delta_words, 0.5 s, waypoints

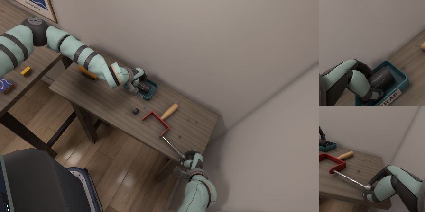R 213 770 176, -35 87 35, 70 -1 71, 10, tips 13 23 104, 13 54 105, 6 38 53. L 38 763 480, 24 97 -1, -49 11 -87, 35, tips 13 -13 105, 17 -60 105, 4 -60 105. Base. Camera 1616, 14 89 44, 99 -15 0

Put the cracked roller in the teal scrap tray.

R right 0 close 10t502511497i501490497m500500500 L down 4 near 1 tipaway 0 open 3t500501500i500498500m500499500 B500500500
